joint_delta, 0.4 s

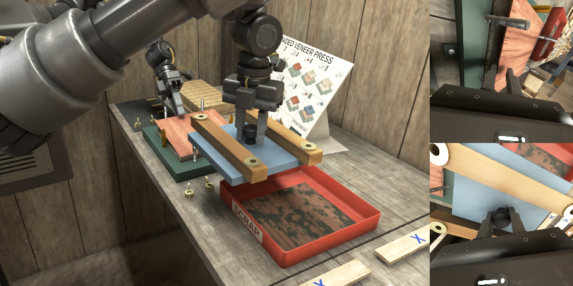R joints 128 28 -123 116 -64 24 141, 478 -217 152, 0 0 -100, 55 -84 0, 33. L joints 95 52 -111 110 -34 21 153, 489 175 49, -2 -71 -71, -2 -71 71, 22. Torso joints 679. Base. Camera 94 -754 488, 43 77 -47, 87 -49 0

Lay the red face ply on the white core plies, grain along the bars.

R503500502501499503501467 L483503495491506497480500 B500500500
